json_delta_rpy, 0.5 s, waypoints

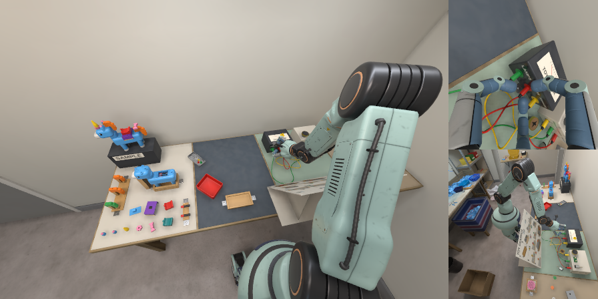R 513 -203 90, 68 3 -73, 40 -85 35, 26, tips 0 -20 132, 19 11 133, -18 10 132. Base. Camera 44 196 748, 61 -11 -78, -18 -98 0

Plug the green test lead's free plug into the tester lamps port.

{"arm": {"position": {"x": 12.8, "y": -18.4, "z": 37.0}, "rotation": {"roll": 4.5, "pitch": -2.3, "yaw": 21.3}, "grip": 0.18, "thumb": {"thumb_x": 0.0, "thumb_y": -0.7, "thumb_z": -0.1}, "index": {"index_x": -1.6, "index_y": -1.2, "index_z": -0.2}, "middle": {"middle_x": -0.3, "middle_y": 0.4, "middle_z": 0.3}}, "base": {"forward": -0.1, "left": 0.0, "turn_left": 0.0}}
